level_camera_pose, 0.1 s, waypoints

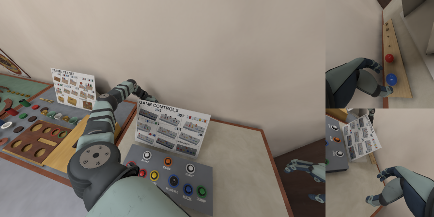R 407 385 44, 0 100 0, -24 0 97, 53, tips 13 6 105, 20 72 105, 5 72 105, -8 34 55. L -84 653 587, 0 100 0, -96 0 -28, 50, tips 13 -8 105, 20 -70 105, 5 -70 106, -8 -34 55. Base. Head 36 49. Camera 1518, 0 76 65, 100 0 0
R602596261500600500476500597053t500500500i500500500m500500500r500500500 L479663397500600500404500472050t500500500i500500500m500500500r500500500 B500500500 E500500

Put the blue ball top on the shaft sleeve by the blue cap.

R602596261500600500475500597053 L479664397500600500404500473050 E498500
